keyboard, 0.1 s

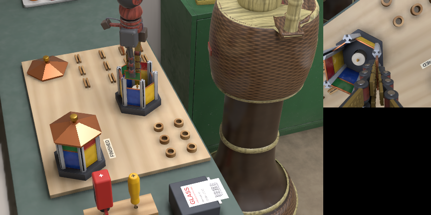R -93 1025 1392, 0 100 0, -21 0 -98, 2. Base. Camera 2111, 0 65 76, 100 0 0

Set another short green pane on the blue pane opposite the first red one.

> x2
